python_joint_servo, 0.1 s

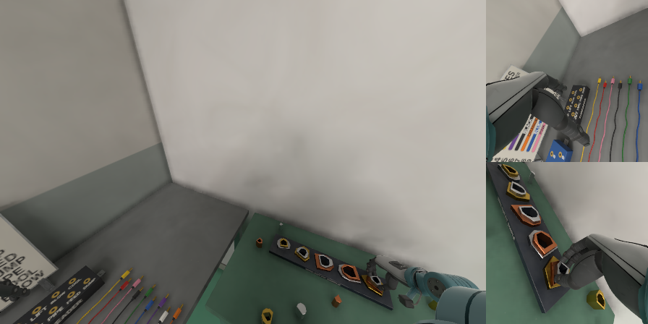R joints -51 30 41 101 58 -35 -10, 169 -585 49, 2 -2 -100, 92 -39 2, 24, tips 16 26 125, 25 66 126, 7 66 125. L joints 110 82 -122 129 50 -55 61, 409 341 257, 0 0 -100, -100 0 0, 96, tips 15 12 123, 21 -106 124, 4 -106 125. Torso joints 468. Base. Head -25 30. Camera 108 -38 691, 79 -36 -50, -42 -91 0
right.servo_j([-0.882, 0.527, 0.721, 1.762, 1.009, -0.618, -0.174])
right.gripper.move(0.024)
right.move_thumb(0.016, 0.026, 0.125)
right.move_index(0.025, 0.066, 0.126)
right.move_middle(0.007, 0.066, 0.125)
left.servo_j([1.925, 1.434, -2.133, 2.257, 0.880, -0.964, 1.061])
left.gripper.move(0.096)
left.move_thumb(0.015, 0.012, 0.123)
left.move_index(0.021, -0.106, 0.124)
left.move_middle(0.004, -0.106, 0.125)
torso.move(0.468)
base.move(0.000, 0.000, 0.000)
head.move(-0.435, 0.523)

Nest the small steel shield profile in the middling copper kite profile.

right.servo_j([-0.882, 0.527, 0.721, 1.762, 1.009, -0.617, -0.175])
right.gripper.move(0.010)
right.move_thumb(0.016, 0.032, 0.123)
right.move_index(0.024, 0.062, 0.125)
right.move_middle(0.006, 0.063, 0.124)
head.move(-0.433, 0.525)
